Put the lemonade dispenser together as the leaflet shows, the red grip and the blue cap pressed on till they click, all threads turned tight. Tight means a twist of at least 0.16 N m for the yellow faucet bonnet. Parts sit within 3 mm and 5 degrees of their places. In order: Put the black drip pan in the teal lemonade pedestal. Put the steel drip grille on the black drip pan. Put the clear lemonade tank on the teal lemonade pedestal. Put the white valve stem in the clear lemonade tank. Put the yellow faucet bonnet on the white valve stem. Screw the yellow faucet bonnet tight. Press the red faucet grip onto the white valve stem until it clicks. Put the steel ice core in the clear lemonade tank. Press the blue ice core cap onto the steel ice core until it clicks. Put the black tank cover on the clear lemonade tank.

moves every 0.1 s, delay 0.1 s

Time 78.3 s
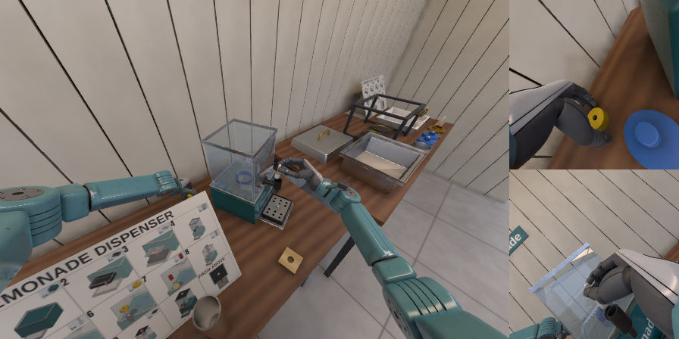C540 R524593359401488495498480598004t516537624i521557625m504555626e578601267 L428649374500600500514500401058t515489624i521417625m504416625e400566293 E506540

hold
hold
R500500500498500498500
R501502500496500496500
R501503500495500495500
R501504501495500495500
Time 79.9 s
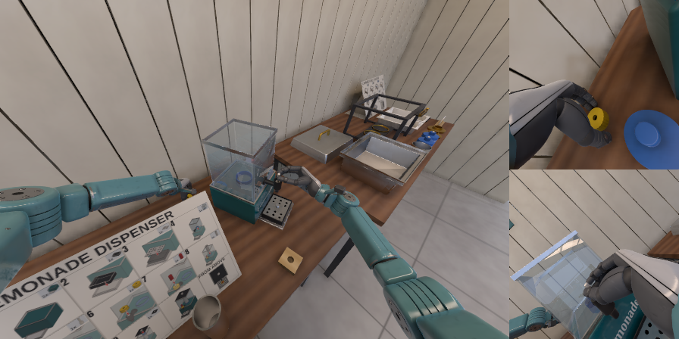C540 R525603359400495496497487599004t516537624i522557625m504555626e578601267 L428649374500600500514500401058t515489624i521417625m504416625e400566293 E506540

hold
Rt501510497i499495499m500495498 Lt500497500i500503500m500503500
Rt500503499i500498499m500498499 Lt500495500i500505500m500505500
Rt500499500i500501500m500501500 Lt500495500i500505500m500505500
Rt500499500i500501500m500501500 Lt500496500i500505500m500505500
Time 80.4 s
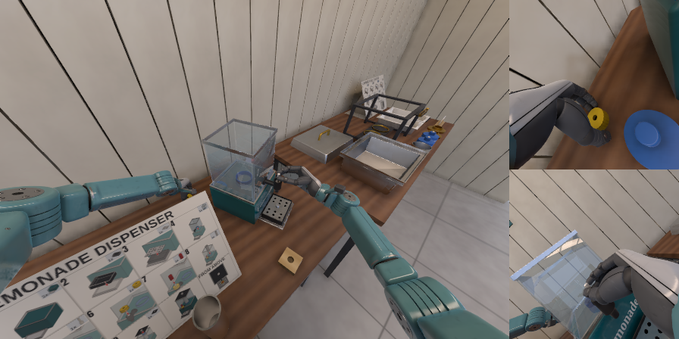C540 R525603359400496496496488599005t516536624i521558625m504555626e579601267 L428649374500600500514500401051t515486624i521420625m504420625e400566293 E506540

Rt500499500i500502500m500502500 Lt500496500i500505500m500505500
Rt500498500i500503500m500502500 Lt500496500i500505500m500505500
Rt500494500i500506500m500507500 Lt500496500i500505500m500505500
Rt500489500i500511501m500512500 Lt500496500i500505500m500505500
Rt500485500i500516501m500516500 Lt500496500i500505500m500505500
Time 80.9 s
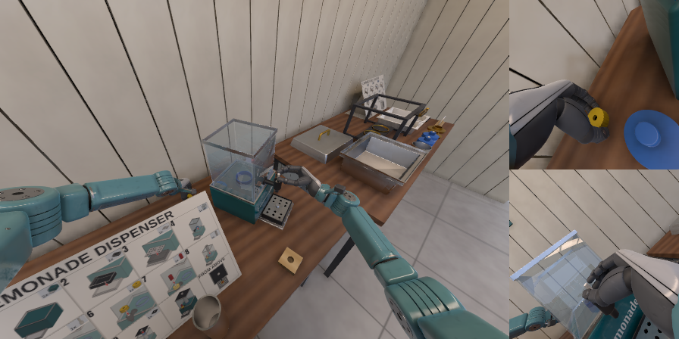C540 R525603359400496496496488599016t516532625i521563625m504561626e579601266 L428649374500600500514500401038t515481624i521428625m504427625e400566293 E506540

Rt499486500i500514500m500515499 Lt499500500i500505500m500505500
Ri500508500 Lt500498500i500501500m500501500
Ri500502500m500504500 Lt500491499i500504499m500502499
Rm500501500 Lt501484497i500507498m500503498
Lt501483496i500509497m500505498
